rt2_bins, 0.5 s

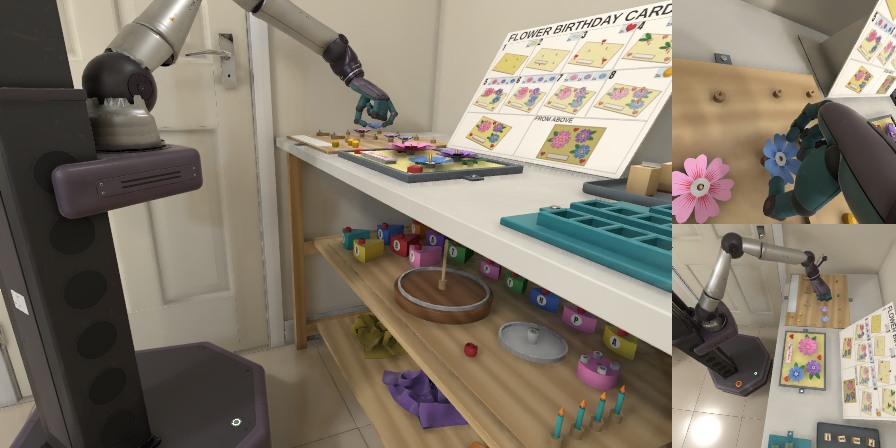R 645 -214 821, 0 0 -100, 16 -99 0, 28, tips 16 15 108, 17 74 109, 6 43 69, -10 41 62, -21 40 56. Base. Camera -352 -697 901, 81 50 -31, 52 -85 0

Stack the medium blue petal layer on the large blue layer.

0 72 85 136 128 128 136 220 128 128 128 128 128 128 128 128 128 128 128 128 128 128 128 128 128 128
